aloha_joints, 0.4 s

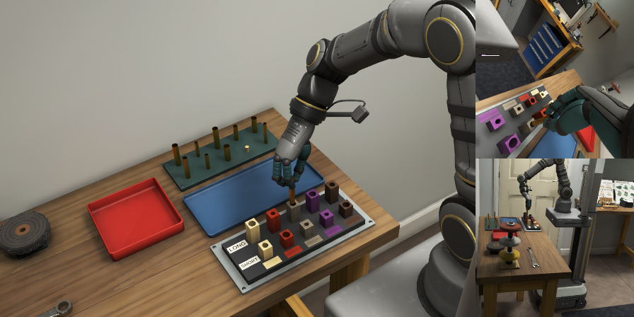R joints 4 13 4 117 40 65 -127, 379 104 945, 3 2 -100, -24 97 1, 5, tips 13 30 104, 20 47 105, 6 47 105. Torso joints 540. Base. Camera -251 511 1673, 67 -33 -67, -50 -86 -8
[0.071, 0.233, 0.078, 2.043, 0.702, 1.128, -2.217, 0.06, 0.013, 0.030, 0.104, 0.020, 0.047, 0.105, 0.006, 0.047, 0.105, 0.540, 0.000, 0.000, 0.000]

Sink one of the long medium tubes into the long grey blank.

[0.066, 0.225, 0.079, 2.059, 0.699, 1.103, -2.223, 0.01, 0.013, 0.032, 0.104, 0.020, 0.045, 0.105, 0.006, 0.046, 0.105, 0.540, 0.000, 0.000, 0.000]
